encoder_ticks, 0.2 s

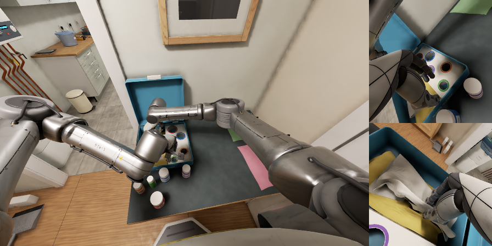R joints 70 21 -77 81 79 -62 -17, 627 60 42, -1 -29 -96, 3 96 -30, 0, tips 16 38 135, 25 54 135, 7 54 136, -11 51 132. L joints 80 37 -101 140 31 -82 108, 436 -15 144, -7 2 -100, -93 37 7, 40, tips 14 -23 134, 25 -78 135, 7 -79 135, -12 -79 131. Torso joints 811. Base. Head -12 46. Camera 136 -16 661, 68 -14 -72, -20 -98 0
2842,2284,1168,2965,2942,1347,1857,0,16,38,135,25,54,135,7,54,136,-11,51,132,2957,2470,904,3643,2403,1111,3277,40,14,-23,134,25,-78,135,7,-79,135,-12,-79,131,811,0,0,2048,1916,2569

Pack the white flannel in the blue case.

2862,2267,1154,2951,2938,1317,1874,0,19,64,125,22,43,131,6,45,132,-11,51,132,2956,2470,904,3643,2403,1111,3277,39,14,-23,134,25,-78,135,7,-79,135,-11,-80,131,811,0,0,2048,1916,2569
